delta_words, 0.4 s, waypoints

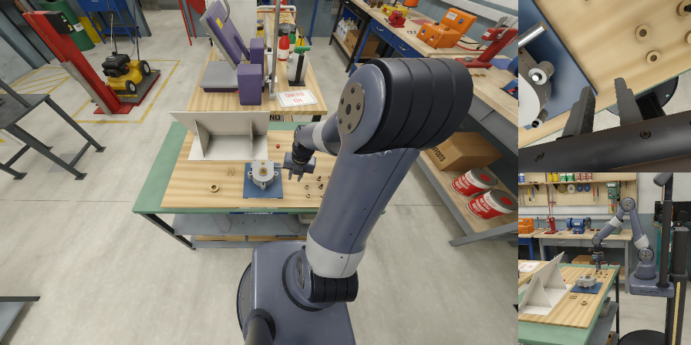R 147 592 400, 0 100 -1, 97 0 -23, 26. Base. Head 0 54. Camera 714, 0 81 58, 100 0 0

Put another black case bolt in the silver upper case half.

R right 125 down 37 away 17 ccw 12 B500500500
